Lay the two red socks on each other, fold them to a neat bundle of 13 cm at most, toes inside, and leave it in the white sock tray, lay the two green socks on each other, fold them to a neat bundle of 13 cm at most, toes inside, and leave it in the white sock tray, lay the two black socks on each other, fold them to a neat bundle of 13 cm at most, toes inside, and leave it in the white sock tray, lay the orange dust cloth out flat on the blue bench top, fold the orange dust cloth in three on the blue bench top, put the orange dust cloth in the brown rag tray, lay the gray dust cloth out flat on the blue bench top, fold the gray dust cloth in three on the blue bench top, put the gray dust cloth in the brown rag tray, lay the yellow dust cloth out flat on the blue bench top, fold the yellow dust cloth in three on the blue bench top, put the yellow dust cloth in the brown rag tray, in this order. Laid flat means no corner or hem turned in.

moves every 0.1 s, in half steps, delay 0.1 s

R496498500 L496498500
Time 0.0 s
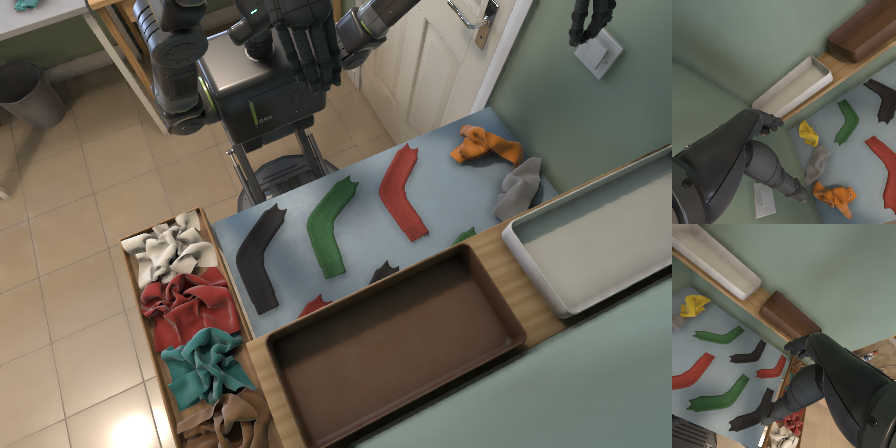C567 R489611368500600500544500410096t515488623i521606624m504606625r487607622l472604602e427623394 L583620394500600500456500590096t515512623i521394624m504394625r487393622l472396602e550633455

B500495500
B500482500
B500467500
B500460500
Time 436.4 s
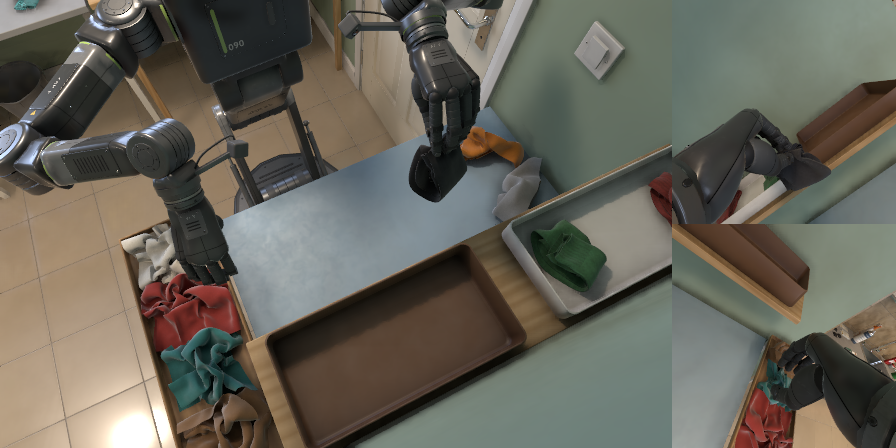C567 R450670310501600496532496405030t515524624i521569625m504569625r488570622l472572610e366648348 L536628338515581443479559578002t514463625i520446627m505446626r488453622l473451610e569638439

B520529501
B515521501
B509513500
hold
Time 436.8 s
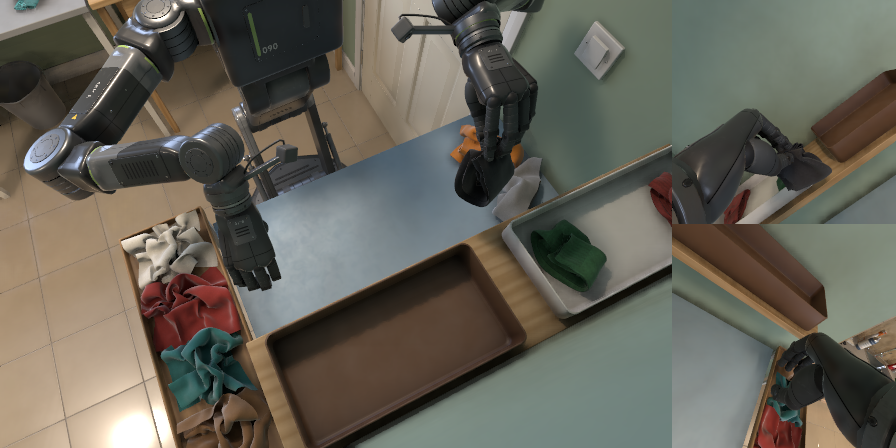C567 R466670307501600496533496406030t515524624i521569625m504569625r488570622l472572610e382647345 L553628336515581443479559578002t514463625i520446627m505446626r488453622l473451610e585638437

hold
B500500500
hold
hold
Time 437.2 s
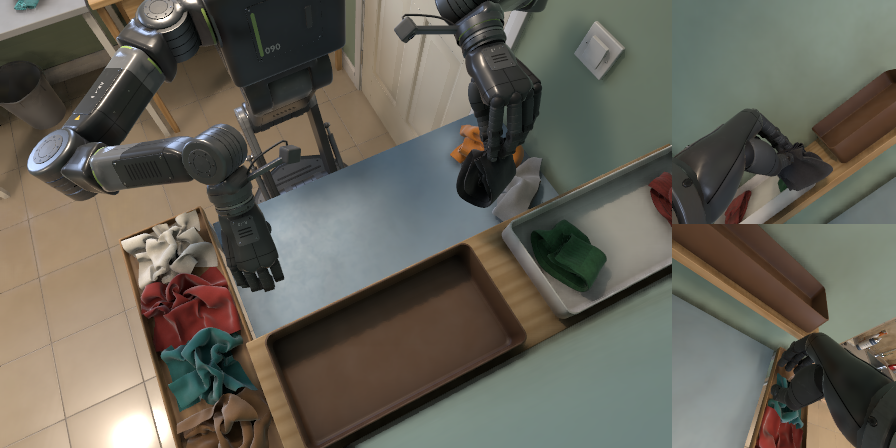C567 R466670307502600496532496405030t515524624i521569625m504569625r488570622l472572610e383647345 L552627336515580443480559578002t514463625i520446627m505446626r488453622l473451610e587638437

L523502494
L537498490500498500500
L554496484502496500500
L565496479502496500500
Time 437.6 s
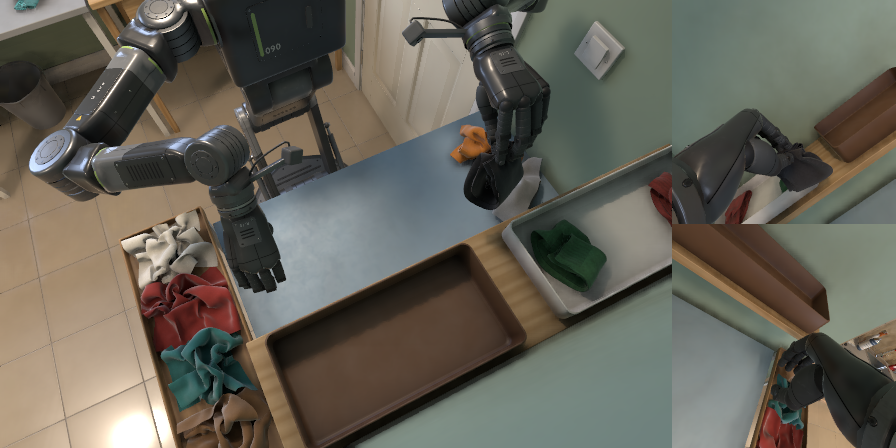C567 R467670307501600496533496406030t515524624i521569625m504569625r488570622l472572610e384648345 L558628334516581443479559578002t514463625i520446627m505446626r488453622l473451610e588639438

L573498478502494500500
L577498478502494500500
L575498478502494502500
L575500480502494502500
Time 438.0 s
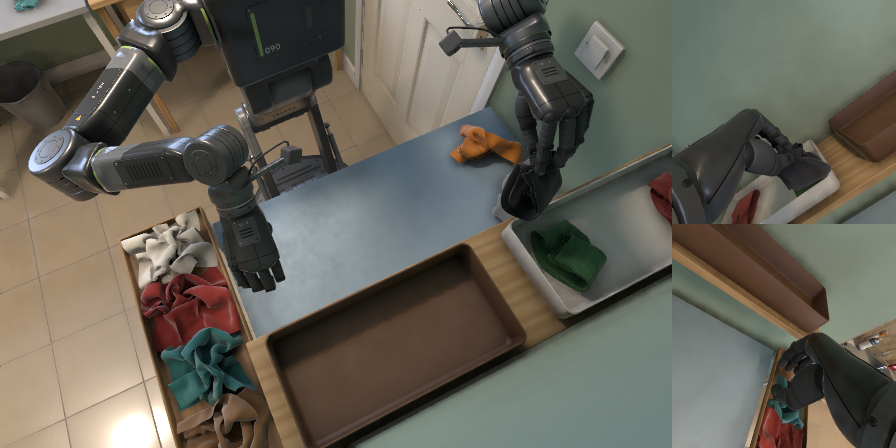C567 R467670307501600496532496405030t515524624i521569625m504569625r488570622l472572610e384648345 L570628330517582445476557578002t514463625i520446627m505446626r488453622l473451610e588639438

L572500482502494500500
L574500482502494500500e497492494
L572498484502494500500
L572500486502494500500
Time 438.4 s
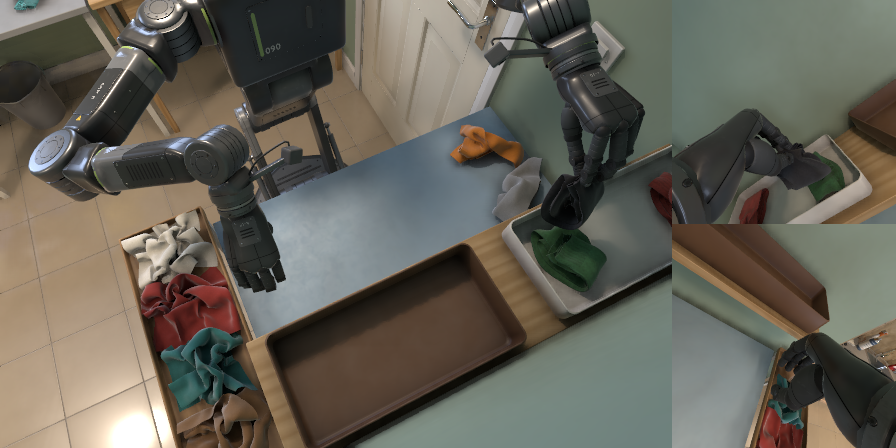C567 R467670307501600496532496405030t515524624i521569625m504569625r488570622l472572610e384648345 L585628325518583448473555579002t514463625i520446627m505446626r488453622l473451610e587639437

L572504486502494500500
L572510486502494500500
L572518488504492502500
L570524489504492502500
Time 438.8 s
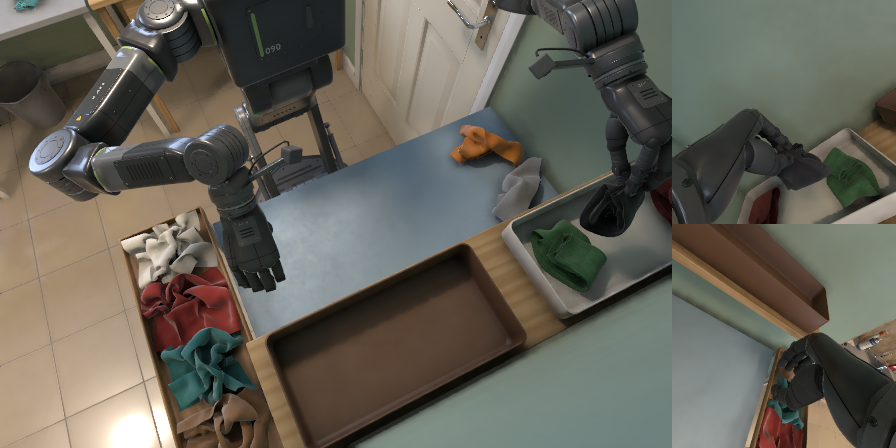C567 R467670307501600496532496405030t515524624i521569625m504569625r488570622l472572610e384648345 L602630321520585450469553579002t514463625i520446627m505446626r488453622l473451610e586638434

L565528491504494500500
L559526492502494500500
L547520495502496500500
L530514497502496500500
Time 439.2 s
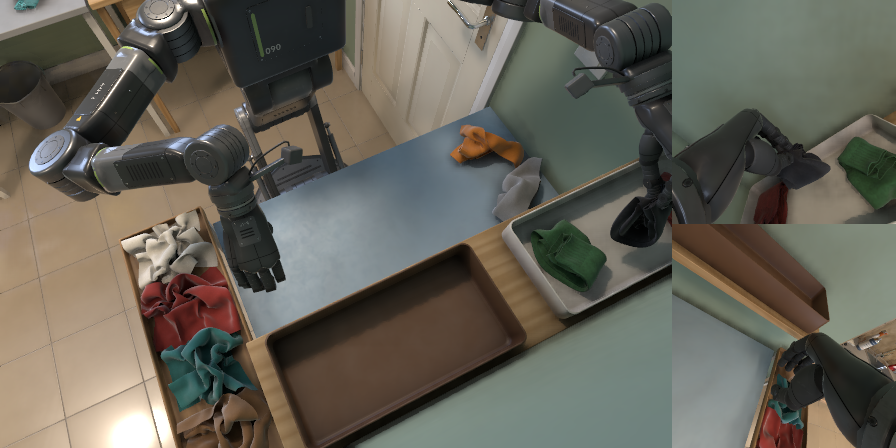C567 R467670307501600496532496405030t515524624i521569625m504569625r488570622l472572610e384648345 L614635320520586454465551579002t514463625i520446627m505446626r488453622l473451610e585639432

L516506502
hold
hold
hold
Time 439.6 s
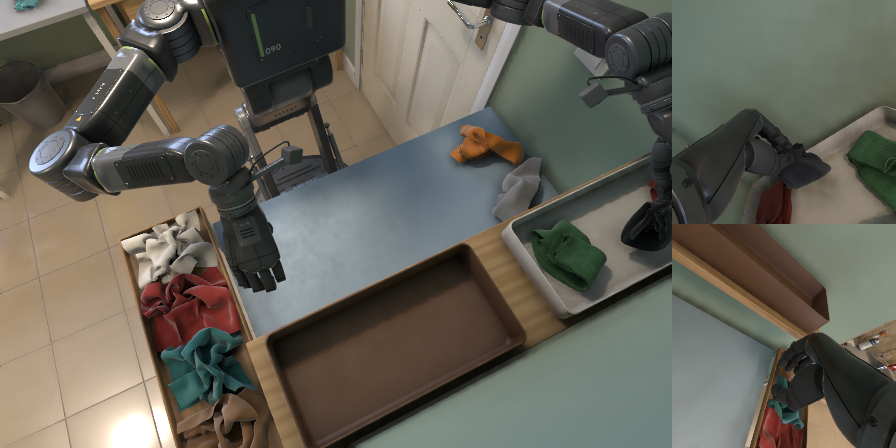C567 R467670307501600496532496405030t515524624i521569625m504569625r488570622l472572610e384648345 L618637319521587455464550579002t514463625i520446627m505446626r488453622l473451610e584639430

hold
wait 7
L500504500
L502510496
L505518494502500502500
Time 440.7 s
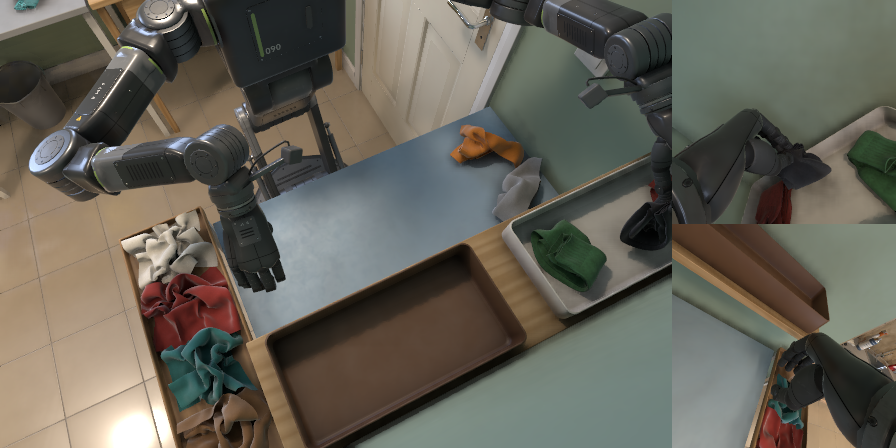C567 R467670307501600496532496405030t515524624i521569625m504569625r488570622l472572610e384648345 L618638319521587455464550579002t514463625i520446627m505446626r488453622l473451610e584639430

L505522492504500502500
L505524494
L502524496504500500500
L502524500504500502500
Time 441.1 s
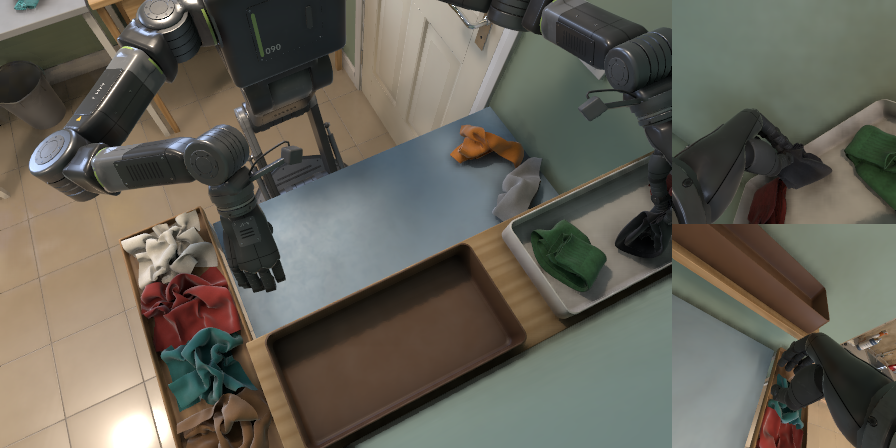C567 R467670307501600496532496405030t515524624i521569625m504569625r488570622l472572610e384648345 L619643317520588456463548580002t514463625i520446627m505446626r488453622l473451610e583641429

L500524500506500503500
L498524502506500503500e497502494
L498524504506500503500e498502496
L497524508508500503500e500500502
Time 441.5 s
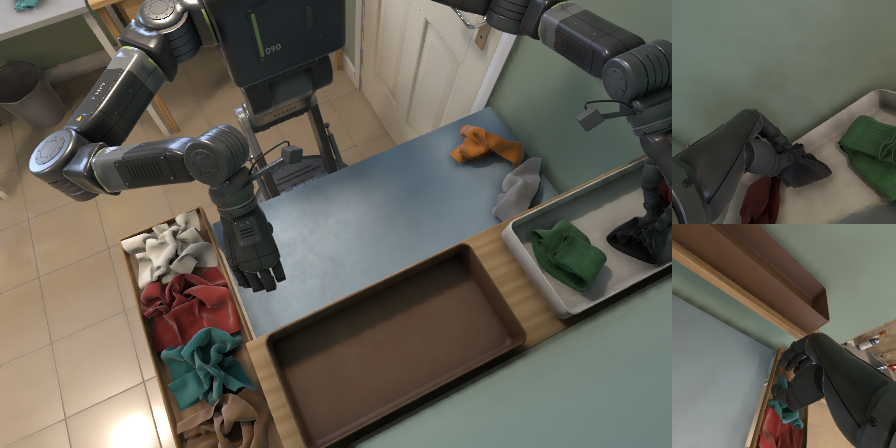C567 R467670307501600496532496405030t515524624i521569625m504569625r488570622l472572610e384648345 L620649317518590460462544582002t514463625i520446627m505446626r488453622l473451610e582642428

L495524510508500503500e500506502
L493524511508500503500e502504502
L495524513508500505500e502506500
L492518515508500505500
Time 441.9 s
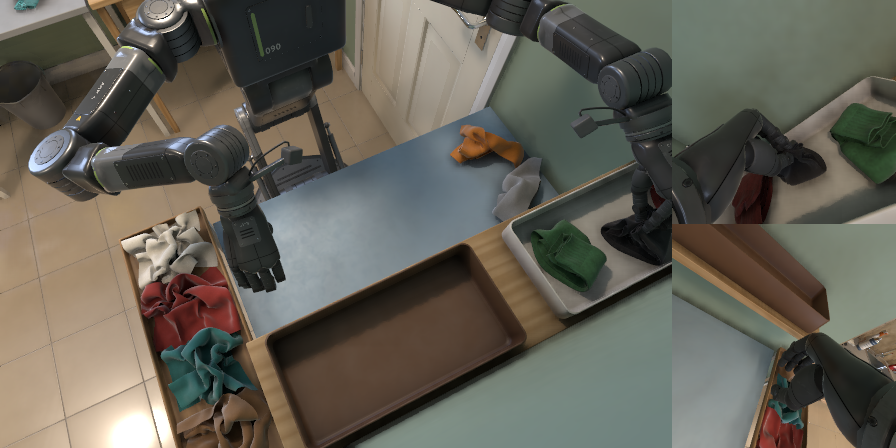C567 R467670307501600496532496405030t515524624i521569625m504569625r488570622l472572610e384648345 L619655319516592465462538584002t514463625i520446627m505446626r488453622l473451610e583643429

L492518517508500503500
L490520519510500503500
L490518519508500503500
L490516519508500505500
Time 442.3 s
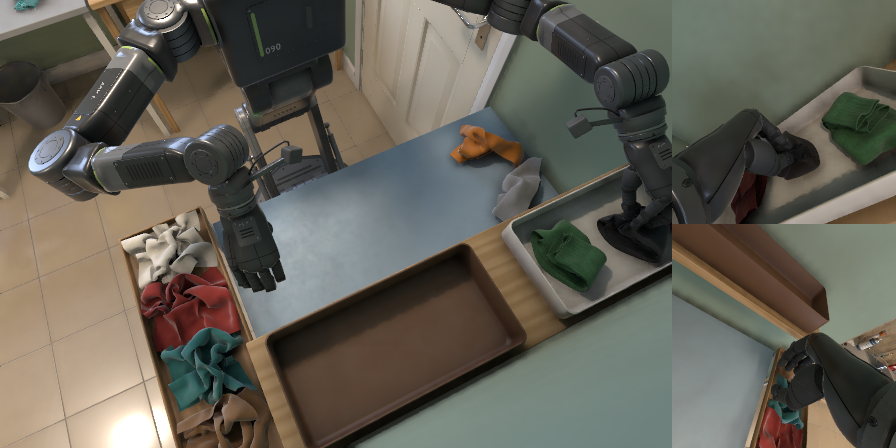C567 R467670307501600496532496405030t515524624i521569625m504569625r488570622l472572610e384647345 L617658322514594470461533586002t514463625i520446627m505446626r488453622l473451610e584644430

L492512517508500505500
L493508513508500503500
L493506511
L495504508
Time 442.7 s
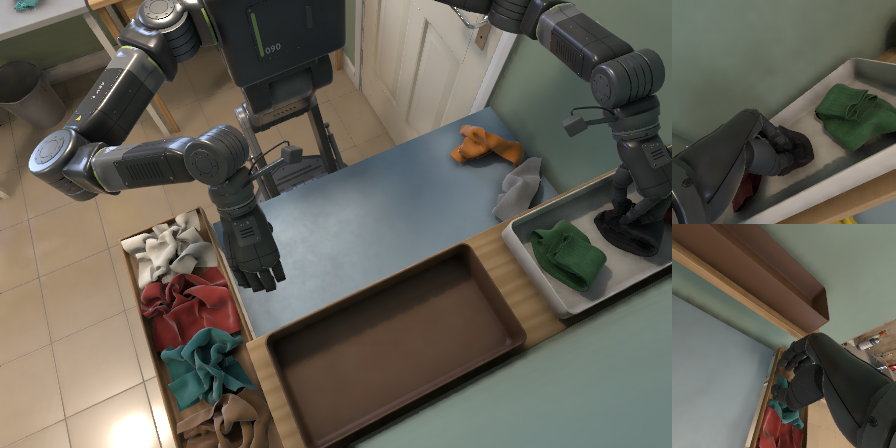C567 R467670307501600496532496405030t515524624i521569625m504569625r488570622l472572610e384647345 L616661325512596474460528587002t514463625i520446627m505446626r488453622l473451610e585644432

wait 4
Lt505468485
L497498506t504473488i500517493m500507496r500497500l499497500
L497498508t502490496i501503498m500498498r499490500l498491501
L497496508t501507499i500495498m500490499r499480502l499484500
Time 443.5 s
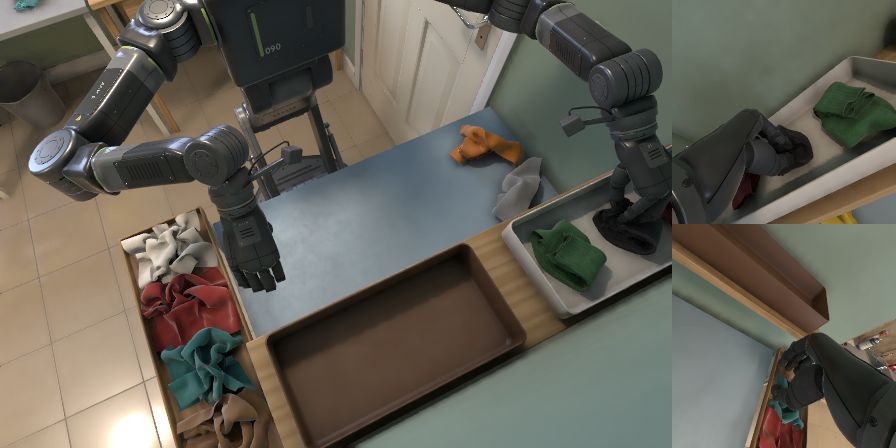C567 R467670307501600496532496405030t515524624i521569625m504569625r488570622l472572610e384648345 L615661325512596475460528587002t514463625i521446627m504446626r488452622l473451610e585645432

L497496508500500502500t501511500i499487500m500489499r500485500l500484500
L495494510t501513500i499484500m500489500r501493499l501490499
L495494510i499487499m500494500r501496498l501493499
L495494508t500502500i499496499m500498500
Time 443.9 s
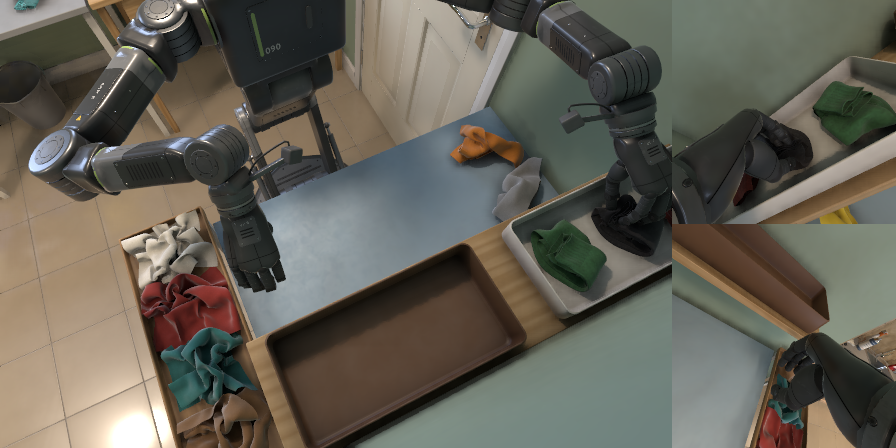C567 R467670307501600496532496405030t515524624i521569625m504569625r488570622l472572610e384648345 L615661326511596475460528587022t515472624i522435626m504434625r487435622l472434610e586645434

L495496506i500502499r500497500
hold
Li500502500
hold
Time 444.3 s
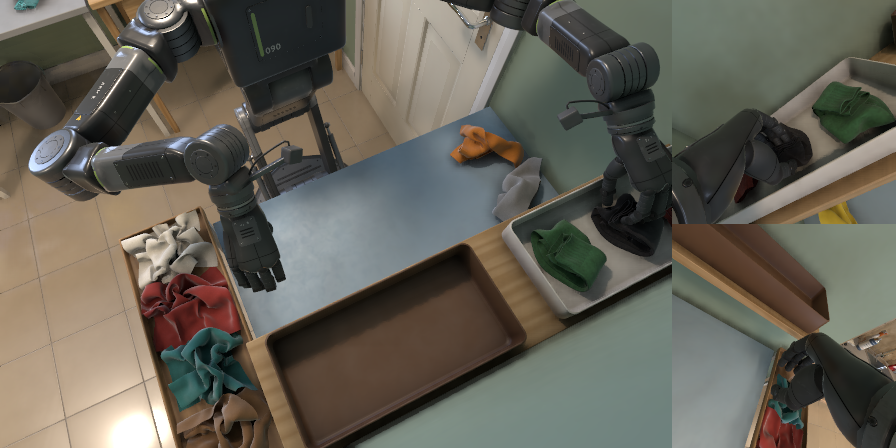C567 R467670307501600496532496405030t515524624i521569625m504569625r488570622l472572610e384647345 L614661327511596475460528587027t515474624i521432625m504432625r488432621l472430609e586645434

hold
L500494502
L500488504
L498482504
L496476504
L496472504
